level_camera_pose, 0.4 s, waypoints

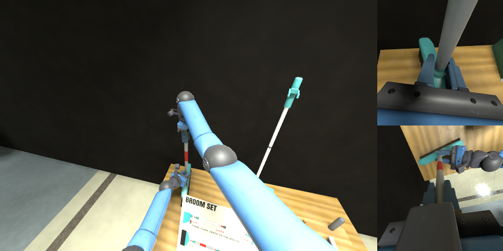R -14 494 594, 0 100 0, -34 0 -94, 18. L -11 782 598, 45 47 76, 86 1 -51, 25. Base. Head 0 34. Camera 926, 0 57 82, 100 0 0
R497623399500600500466500406018 L497696400545547576586501449025 B500500500 E500500

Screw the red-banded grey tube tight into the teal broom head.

R497623399500600500417500444030 L497696400545547576586501449000 E501500
